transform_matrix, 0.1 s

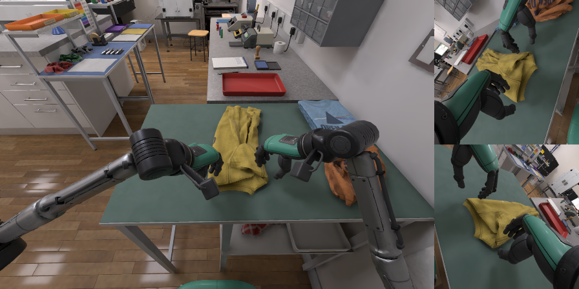R 400 -143 960, 3 2 -100, 78 63 4, 37, tips 15 21 124, 21 73 125, 4 73 125, -13 74 122, -28 75 109. L 370 23 957, 3 -2 -100, -80 60 -4, 38, tips 15 -20 124, 21 -73 125, 4 -73 126, -13 -74 122, -28 -75 109. Base. Head 0 42. Camera 114 0 1353, 69 0 -72, 0 -100 0
right matrix: -0.627 0.778 0.033 0.400 0.779 0.627 0.019 -0.143 -0.005 0.037 -0.999 0.960; gripper: 0.037; thumb: 0.015 0.021 0.124; index: 0.021 0.073 0.125; middle: 0.004 0.073 0.125; ring: -0.013 0.074 0.122; little: -0.028 0.075 0.109
left matrix: -0.604 -0.797 0.028 0.370 -0.797 0.604 -0.022 0.023 0.000 -0.035 -0.999 0.957; gripper: 0.038; thumb: 0.015 -0.020 0.124; index: 0.021 -0.073 0.125; middle: 0.004 -0.073 0.126; ring: -0.013 -0.074 0.122; little: -0.028 -0.075 0.109
base: 0.000 0.000 0.000
head: -0.001 0.732

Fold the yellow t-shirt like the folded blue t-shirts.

right matrix: -0.628 0.778 0.027 0.399 0.778 0.628 0.019 -0.140 -0.002 0.033 -0.999 0.941; ring: -0.012 0.074 0.122; little: -0.028 0.076 0.109
left matrix: -0.605 -0.796 0.028 0.372 -0.796 0.604 -0.023 0.020 0.001 -0.036 -0.999 0.940; index: 0.021 -0.074 0.125
head: -0.001 0.734
